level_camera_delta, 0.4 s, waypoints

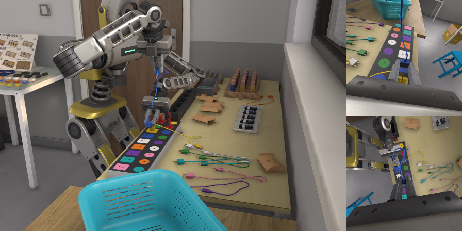R -54 253 1176, 9 94 33, 97 0 -26, 11. L -93 487 1257, -23 51 -83, -96 0 26, 22. Base. Camera 1320, 0 34 94, 100 0 0

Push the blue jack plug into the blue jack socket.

R500500500500500500489 L497516490500500500478 B500500500
